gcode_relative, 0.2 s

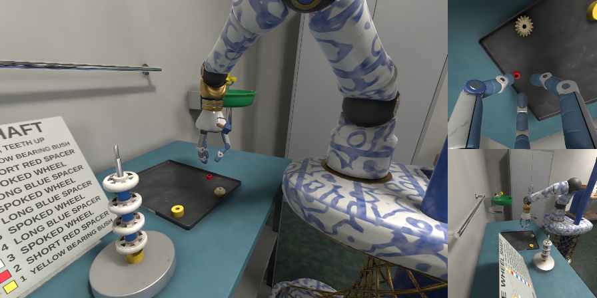R 456 77 93, 6 2 -100, 90 44 7, 30, tips 0 -23 147, 20 11 147, -20 11 147. Base. Camera 147 603 338, 41 -85 -34, -90 -44 1

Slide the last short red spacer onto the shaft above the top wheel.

G91 G1 X8.2 Y-18.2 Z-28.7 A-0.5 B3.2 C-1.6 S29.9
